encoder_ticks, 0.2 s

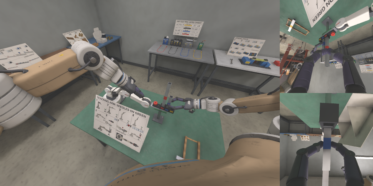R joints 64 81 -122 99 23 21 -26, 389 -371 249, 65 62 -44, -69 72 0, 13, tips 0 -14 145, 0 16 146. L joints 92 -12 -81 58 -64 8 -15, 408 -167 396, 1 -60 -80, 100 4 -3, 0, tips 0 8 146, 0 -1 145. Torso joints 731. Base. Camera 90 -33 762, 65 -25 -72, -36 -93 0
2778,2975,657,3180,2313,2290,1756,13,0,-14,145,0,16,146,3090,1908,1132,2705,1324,2141,1877,0,0,8,146,0,-1,145,731,0,0,2048

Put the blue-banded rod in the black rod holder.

2775,2973,656,3176,2316,2292,1757,14,0,-16,145,0,18,146,3091,1907,1131,2703,1324,2142,1876,0,0,-21,127,0,36,115,731,0,0,2048
